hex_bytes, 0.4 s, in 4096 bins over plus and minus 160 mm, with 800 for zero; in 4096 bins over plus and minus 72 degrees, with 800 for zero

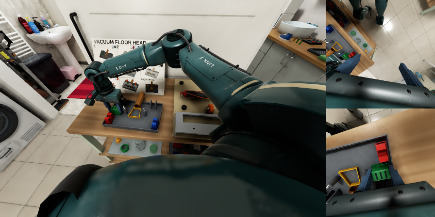R -244 419 365, 0 100 0, -99 0 13, 45. L -357 139 83, 0 100 0, -82 0 -57, 110. Base. Head -34 49. Camera 1301, 0 75 66, 100 0 0

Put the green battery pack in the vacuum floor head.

800800839800800800AD1800800800800800800000800800800800800
